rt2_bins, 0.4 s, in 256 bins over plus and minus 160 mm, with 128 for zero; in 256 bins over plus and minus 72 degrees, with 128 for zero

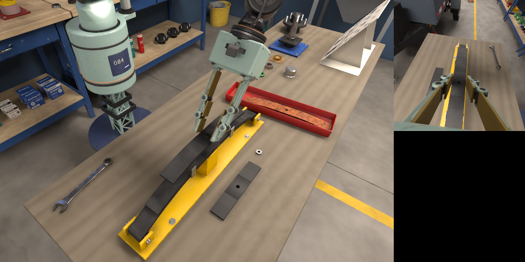R 905 -274 178, 1 -57 -82, -100 -2 1, 44. Camera 1173 -673 645, -43 56 -71, 78 62 2

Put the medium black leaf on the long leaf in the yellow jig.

0 128 127 111 128 128 128 205
